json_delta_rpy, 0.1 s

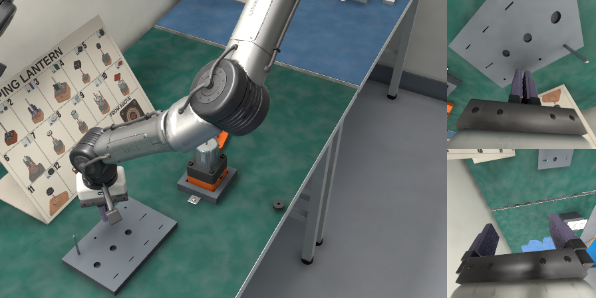R 576 -150 359, 0 0 -100, 0 100 0, 94. L 411 -19 72, 1 0 -100, 64 -77 0, 3. Base. Camera 1008 584 1046, -63 -34 -70, -47 88 -1

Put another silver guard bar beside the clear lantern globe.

{"left": {"position": {"x": 0.0, "y": 0.0, "z": 4.0}, "grip": 0.00}}
